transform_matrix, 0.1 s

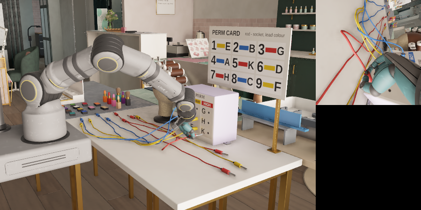R 560 -122 50, 46 -14 -88, 17 98 -7, 3, tips 15 27 90, 15 49 92, 6 37 53. Base. Camera -204 -1055 486, 53 81 -25, 83 -55 0
matrix: -0.872 0.168 0.460 0.560 0.114 0.983 -0.143 -0.122 -0.476 -0.072 -0.876 0.050; gripper: 0.003; thumb: 0.015 0.027 0.090; index: 0.015 0.049 0.092; middle: 0.006 0.037 0.053
base: 0.000 0.000 0.000

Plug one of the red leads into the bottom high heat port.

matrix: -0.883 0.030 0.468 0.583 -0.010 0.997 -0.082 -0.109 -0.469 -0.077 -0.880 0.040; gripper: 0.000; thumb: 0.016 0.034 0.087; index: 0.016 0.042 0.088
